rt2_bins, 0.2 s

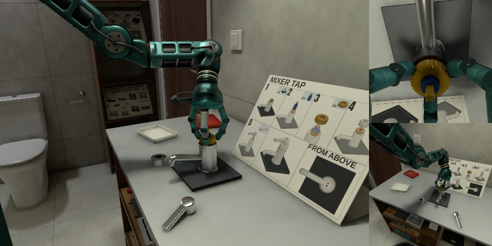R 434 -326 939, 0 0 -100, 83 56 0, 46, tips 0 -31 152, 27 15 152, -27 15 153. Camera -126 -830 1229, 65 70 -31, 72 -69 -4

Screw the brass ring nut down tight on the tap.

0 128 129 128 129 128 205 166 128 125 128 130 129 128 127 129 128
